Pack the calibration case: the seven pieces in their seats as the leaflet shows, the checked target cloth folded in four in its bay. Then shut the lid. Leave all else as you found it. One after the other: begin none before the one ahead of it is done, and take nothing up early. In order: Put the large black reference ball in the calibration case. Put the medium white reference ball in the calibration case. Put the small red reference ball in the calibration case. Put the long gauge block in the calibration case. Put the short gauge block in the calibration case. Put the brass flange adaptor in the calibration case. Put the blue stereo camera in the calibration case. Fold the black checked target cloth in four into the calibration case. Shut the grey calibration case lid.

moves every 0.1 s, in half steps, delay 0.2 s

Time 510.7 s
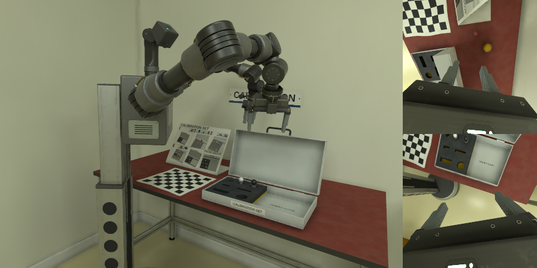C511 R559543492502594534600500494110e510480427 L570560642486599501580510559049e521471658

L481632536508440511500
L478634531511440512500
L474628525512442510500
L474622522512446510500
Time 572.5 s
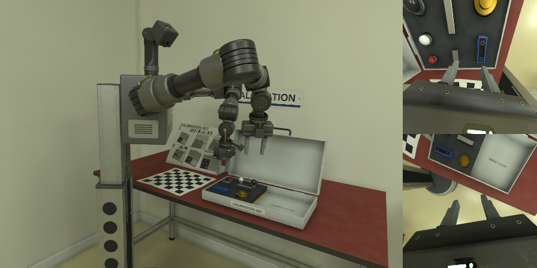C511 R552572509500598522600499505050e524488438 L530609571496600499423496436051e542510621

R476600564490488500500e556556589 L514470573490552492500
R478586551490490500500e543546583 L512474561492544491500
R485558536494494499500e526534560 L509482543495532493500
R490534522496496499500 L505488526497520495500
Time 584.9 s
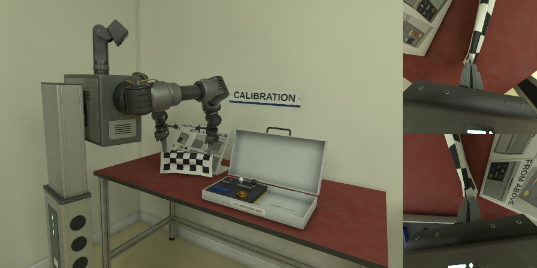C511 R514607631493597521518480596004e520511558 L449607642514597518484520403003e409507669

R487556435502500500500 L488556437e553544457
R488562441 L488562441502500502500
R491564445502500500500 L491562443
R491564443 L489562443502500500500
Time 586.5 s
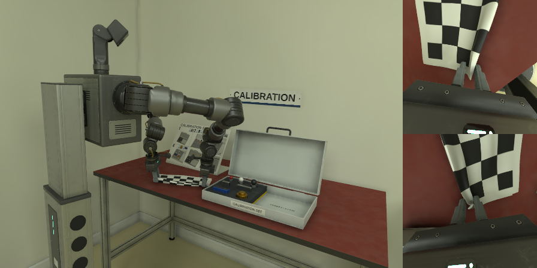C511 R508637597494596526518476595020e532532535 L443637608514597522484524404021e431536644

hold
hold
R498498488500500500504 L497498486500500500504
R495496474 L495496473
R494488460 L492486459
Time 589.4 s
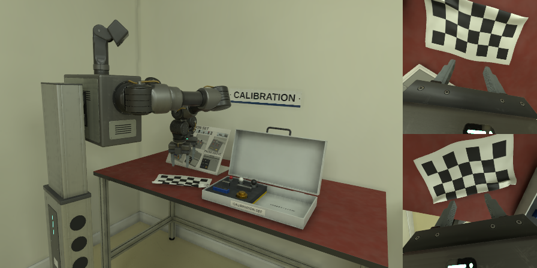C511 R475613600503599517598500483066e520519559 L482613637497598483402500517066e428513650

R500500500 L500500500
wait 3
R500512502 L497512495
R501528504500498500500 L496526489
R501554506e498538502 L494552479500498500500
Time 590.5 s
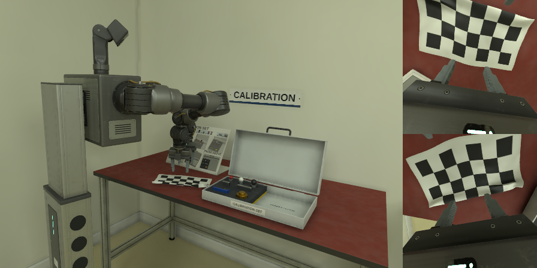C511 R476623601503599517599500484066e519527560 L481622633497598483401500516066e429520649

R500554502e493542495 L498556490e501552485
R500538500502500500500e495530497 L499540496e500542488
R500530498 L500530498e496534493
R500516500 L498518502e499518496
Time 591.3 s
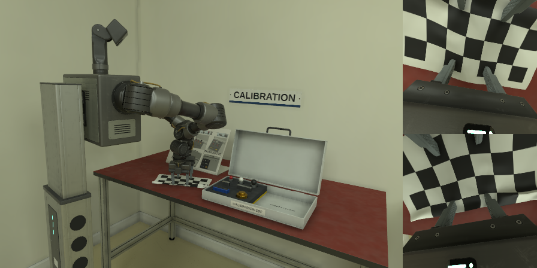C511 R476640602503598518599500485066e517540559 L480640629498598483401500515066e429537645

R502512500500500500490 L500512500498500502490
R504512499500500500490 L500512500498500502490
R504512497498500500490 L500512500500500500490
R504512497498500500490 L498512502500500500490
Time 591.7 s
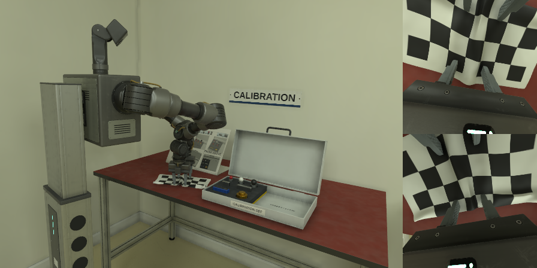C511 R475640602503598518599500486047e517540559 L480640629498599483401500515051e430537645

R502512500498500500490 L498512502498500500490
R502512500500500500490 L498512502498500502490
R502512500500500500490 L498512500498500502490
R504512499498500500490 L498512500500500502490
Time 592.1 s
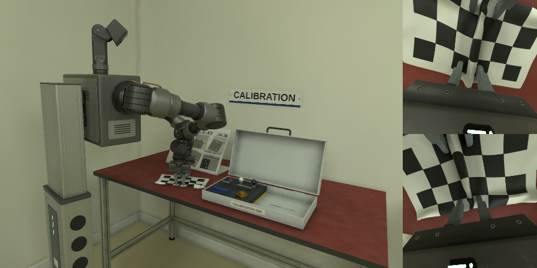C511 R475640602503598517599500486027e517540559 L480640629498599483401501515027e429537646

R504512499498502500490 L498512500500500500490
R502512500500502500491 L498512500498500500491
R502512498500500500495 L498512500498500502493
R502512498498500500495 L500512500498500502494
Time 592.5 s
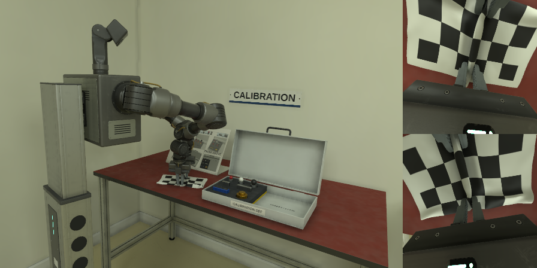C511 R476640602503598517599500485010e517540559 L480640629498599483401501515015e429537646

R502512498
hold
hold
R502512498500500500490
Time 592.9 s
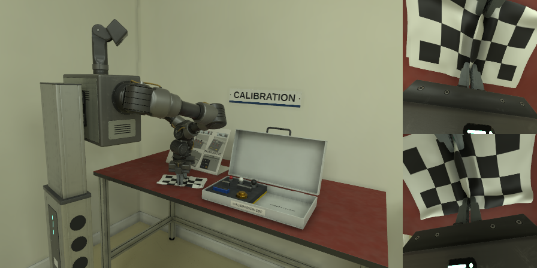C511 R476640602503598517599500485005e517540559 L479640629497598483401500515005e429537646

L500512502500500500490
hold
hold
hold
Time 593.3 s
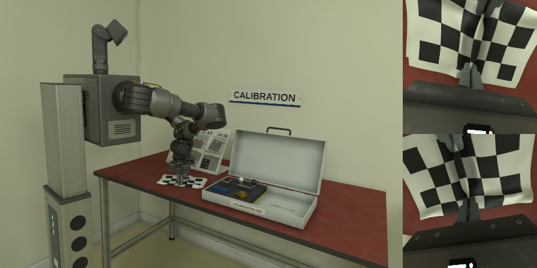C511 R476640602503598518599499485004e517540559 L479640629498599483401500514004e429537646

hold
R502502498 L502502502
R502488498498498502500 L500488502
R502462498 L500460502500498500500
R502434498498498500500 L498432502
R500412498500496500500e509428504 L498410500500496500500
R500402500 L496400503500496500500
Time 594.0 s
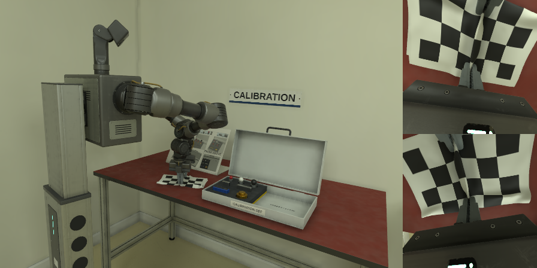C511 R476637602502598518599500486003e518538559 L480637629498598483401500514004e429534648

R504400507500494498500 L498398511500494500500
R508402519499490496500 L498400521500490498500
R511408533499486496500 L499404535502486498500
R513412544501484494500 L497408547503482495500
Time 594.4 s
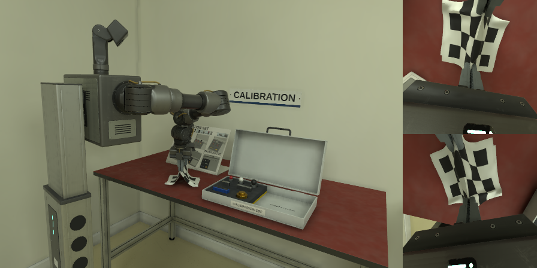C511 R476618603502598518599500489003e520523559 L479618630499599483401501511004e426521653

R516420558500482492500e477430519 L498418560503480493500
R520428569502478489500 L498426572502476489500
R524438579502476487500 L498436580502474489500e447456541
R525444585502476487500 L498442584502472487500
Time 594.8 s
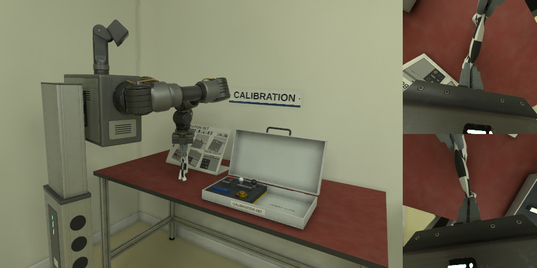C511 R479600611504598519600496500003e518508561 L479600638504599484400504500004e419509660

R523446587502474487500 L500446584502472487500
R525446585502474487500 L500446582502472487500
R524450579502476487500 L501450575502474487500
R520458569502480487500 L501458565500478490500
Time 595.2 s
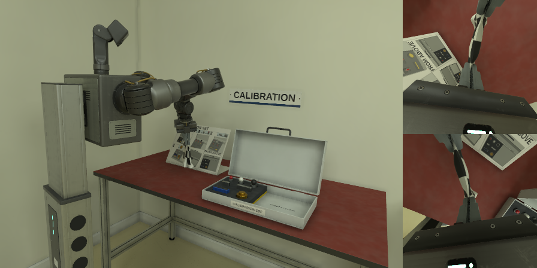C511 R484588628508597521598488517003e510499567 L479588655515598487403513481004e409502668

R516470552502486489500 L500470549500484492500
R511482533501492494500 L500480531501490496500
R507492513 L500490512
hold
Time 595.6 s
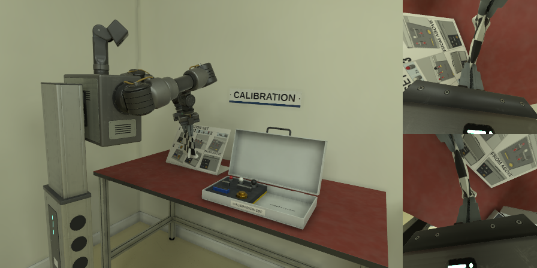C511 R488578643513596523593480531003e501494573 L479579669525596490408520466004e401499673

L502500498500500500500
hold
hold
L498500502
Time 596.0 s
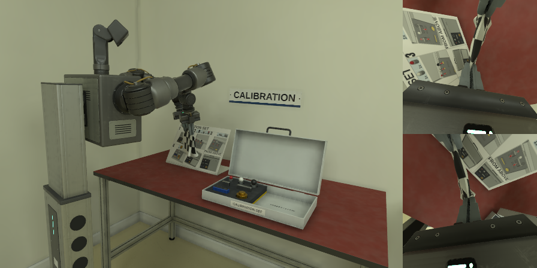C511 R489578644513596523593480531003e501494574 L479578669525596491409520465004e401498673

R500500500
R500500500500498500500
hold
R500500498
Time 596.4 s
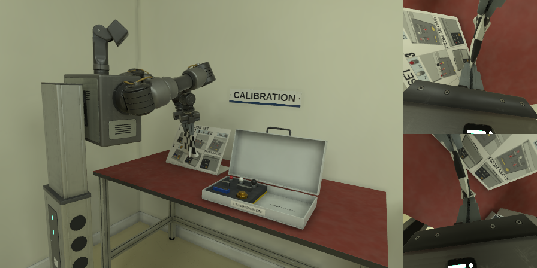C511 R488578644513596523593480531003e501494574 L479578670525596491409520465004e401499673

hold
B499500496
B496500486
B492500471
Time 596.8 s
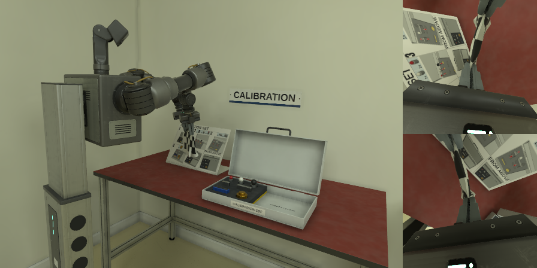C511 R488578644513596523592480532003e501494574 L479578670525596491409520465004e401499673

R503498493 L503498493 B489500456
Re498490498 B486501444
R504498491 B483501436
B481501431
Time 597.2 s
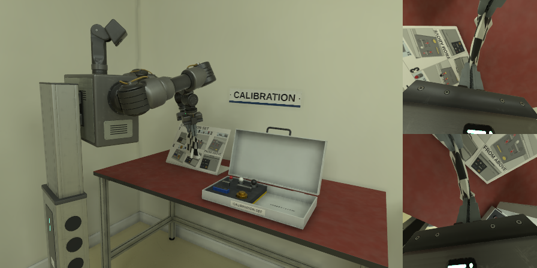C511 R496578631515596522595480523003e501493556 L489578657524596488406520474004e414499667

L498498500 B481501429
R498498500500502498500 B481501429
B483501435
L500500500 B485501442
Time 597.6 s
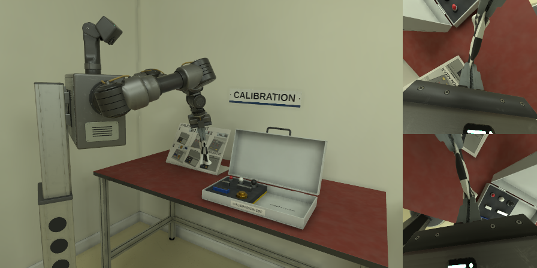C511 R506578604519596519598480505003e498493533 L504578631521596484402520492004e430499656

B488501453
R498500502 L499500504 B491500468
B495500483
R497500507 B501500494
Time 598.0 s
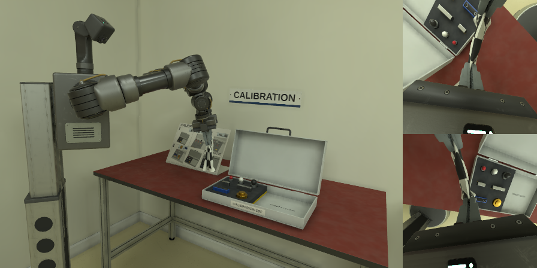C511 R511578576523596515597479487003e491492509 L514578603518596481403520509004e446499642

R499502506 L500502508 B510500493
B520500484
B531500475
R509504494500500502500 L509504494 B540499467
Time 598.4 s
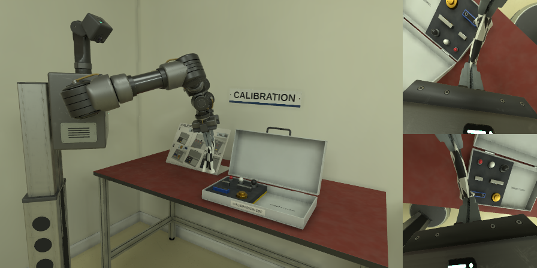C511 R512577572524596514596479483003e490492505 L517577599518596480403521513004e450499639

R509504494 B548499460
B554498456
B559498452
B561497450
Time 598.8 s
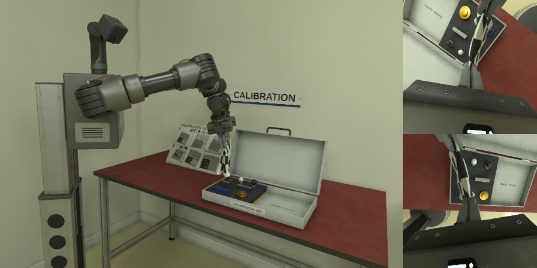C511 R533578562524596512594479474003e504493497 L539578589516596478405521522004e477499635

L502500498 B562497449
B561497451
B557498454
B552498458
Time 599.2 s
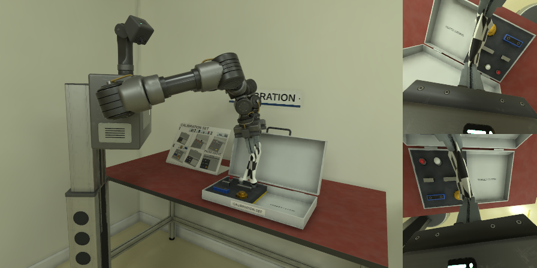C511 R562578543526596508589479460003e523493483 L573578568512596476409521536004e518499623

B546498462
B538499469
L496496501 B528499478
B517500486
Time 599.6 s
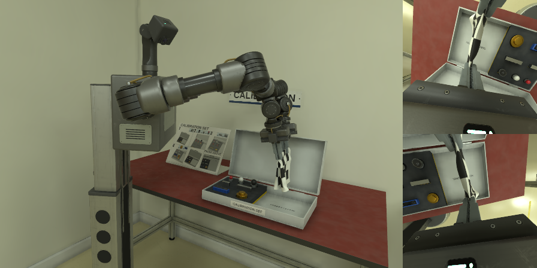C511 R588578520527596504583479448003e541493466 L602578544508596475415520549004e557499605

R493496505 L493494505 B507500494
R491494506
L493496505
hold
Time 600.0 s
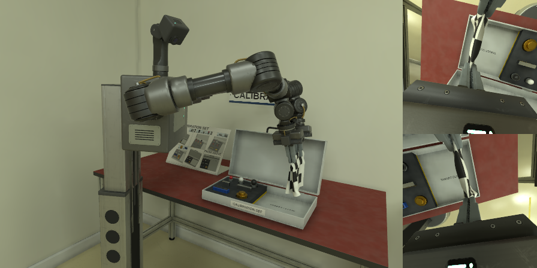C511 R594578514527596503581480445003e544493463 L608578537507596475417520552004e563499602

hold
hold
hold
hold
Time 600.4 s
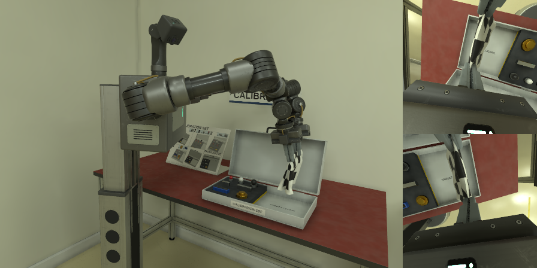C511 R593578515527596503581479445003e544493463 L608578538508596474417521552004e563499602

hold
hold
hold
hold
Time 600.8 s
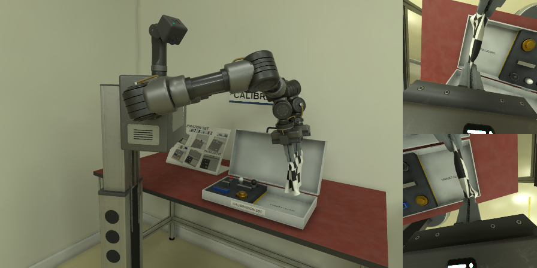C511 R593578515527596503581479445003e544493463 L607578538508596474417521552004e563499602

hold
hold
hold
hold
